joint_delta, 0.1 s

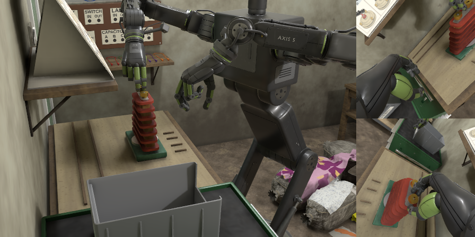R joints 114 46 -106 111 103 -50 5, 455 -91 223, 0 -1 -100, 53 85 -1, 31, tips 15 24 124, 24 69 125, 6 69 125, -10 41 66, -21 40 59. L joints 113 63 -98 111 95 -62 15, 475 216 254, 0 0 -100, -82 58 0, 35, tips 15 -22 125, 24 -72 125, 6 -72 125, -10 -40 66, -21 -39 60. Torso joints 465. Base. Camera 1093 955 630, -55 -73 -40, -80 61 -1

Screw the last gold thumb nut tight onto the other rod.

R363487658402617370181501t500500500m500500500r500500500l500500499 L500500500500500500500499t500500500i500501500m500500500r500500499l499500499 B500500500
